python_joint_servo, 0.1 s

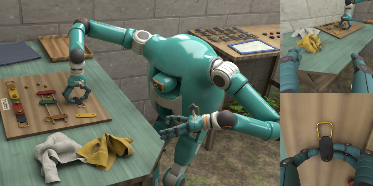R joints 94 84 -75 114 -84 81 -112, 451 -290 17, 0 0 -100, 96 -28 0, 32, tips 0 -26 129, 12 23 130, -12 23 130. L joints 5 62 18 134 -74 47 -130, 400 204 104, 47 -82 -33, -88 -47 -8, 126, tips 0 75 145, 12 -74 147, -12 -74 147. Torso joints 436. Base. Camera 1355 812 850, -69 -55 -48, -66 75 9
right.servo_j([1.645, 1.461, -1.318, 1.984, -1.469, 1.408, -1.957])
right.gripper.move(0.032)
right.move_thumb(0.000, -0.026, 0.129)
right.move_index(0.012, 0.023, 0.130)
right.move_middle(-0.012, 0.023, 0.130)
left.servo_j([0.088, 1.088, 0.316, 2.337, -1.293, 0.818, -2.264])
left.gripper.move(0.126)
left.move_thumb(0.000, 0.075, 0.145)
left.move_index(0.012, -0.074, 0.147)
left.move_middle(-0.012, -0.074, 0.147)
torso.move(0.436)
base.move(0.000, 0.000, 0.000)

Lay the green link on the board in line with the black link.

right.gripper.move(0.036)
right.move_thumb(0.000, -0.028, 0.129)
right.move_index(0.012, 0.026, 0.130)
right.move_middle(-0.012, 0.026, 0.130)
